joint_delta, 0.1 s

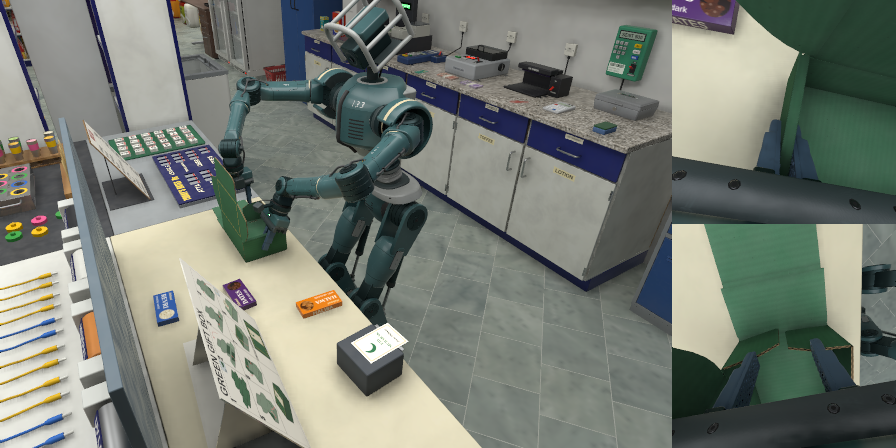R joints 95 27 -114 87 -82 70 -35, 490 -124 88, -3 0 -100, -100 -4 3, 59. L joints 83 30 -111 105 -132 65 -91, 494 100 44, 46 -1 -89, -2 -100 0, 9. Torso joints 426. Base. Camera 894 1282 906, -41 -73 -54, -87 50 -1

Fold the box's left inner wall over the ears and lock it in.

R481490495473506499482502 L493504497495491486496499 T499 B500500500
